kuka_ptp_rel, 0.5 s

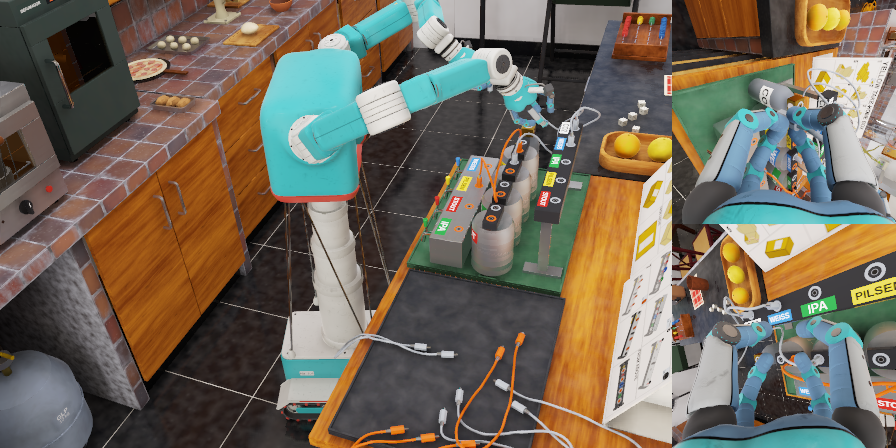R joints 124 69 -106 93 -71 51 40, 589 -236 331, 59 25 -77, -79 -3 -61, 36, tips 0 -25 123, 25 0 123, 0 25 124, -25 0 123. L joints 98 54 -69 121 -116 77 118, 492 90 263, 69 -21 -69, 69 49 53, 5, tips 0 13 121, 3 0 116, 0 -6 116, -15 0 121. Torso joints 452. Base. Camera 312 -1726 1138, -13 79 -59, 99 9 -11

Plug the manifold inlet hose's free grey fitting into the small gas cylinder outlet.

R: PTP_REL {A1 -3.83, A2 15.75, A3 2.12, A4 4.48, A5 -2.46, A6 4.44, A7 -38.38}
R: GRIP(36.3)
L: PTP_REL {A1 5.42, A2 -20.10, A3 -2.68, A4 -30.24, A5 1.70, A6 -2.66, A7 -9.47}
L: GRIP(0.0)
